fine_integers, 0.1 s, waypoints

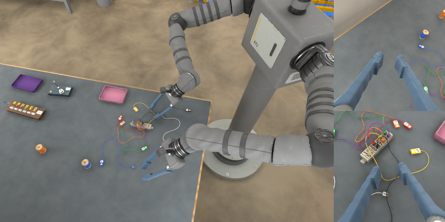R 608 -17 37, 71 0 -71, 22 -95 23, 36. L 732 319 186, 77 0 -64, 0 -100 0, 26. Camera 730 610 1016, -16 -52 -84, -95 31 -2
60835,-1732,3713,27571,4457,11402,3600,73187,31915,18614,-28468,-7,-13279,2593

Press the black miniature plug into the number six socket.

60829,-1676,2499,27625,4372,11474,600,73205,31886,18631,-28496,-78,-13178,2593
